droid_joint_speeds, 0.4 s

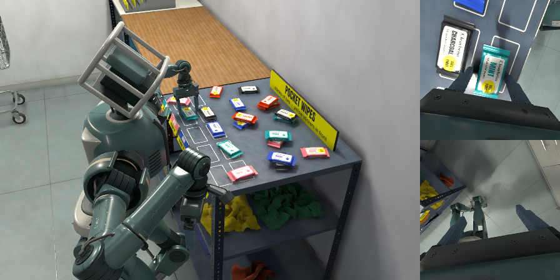R joints 146 80 -109 126 -59 114 -124, 278 -333 250, -1 0 -100, -9 -100 0, 110. L joints 107 128 -104 99 -85 91 -91, 166 596 20, 13 -23 -96, -89 -46 -1, 73. Torso joints 350. Base. Camera 355 -1083 1065, -4 81 -58, 100 6 1

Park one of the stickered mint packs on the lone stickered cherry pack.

[0.00, 0.00, 0.00, 0.00, 0.00, 0.00, 0.00, 0.00, 0.00, 0.00, -0.03, -0.01, 0.00, -0.03, -0.01, 0.33, 0.000, 0.000, 0.000, 0.000]
